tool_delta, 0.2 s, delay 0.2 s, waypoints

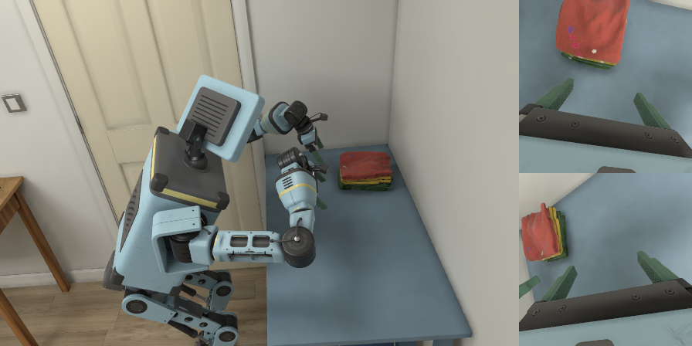R 119 974 1238, 50 84 19, -8 27 -96, 110. L 140 977 1496, 42 91 -5, -10 0 -99, 110. Base. Camera 1157, -6 57 82, 99 11 0

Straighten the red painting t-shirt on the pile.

done
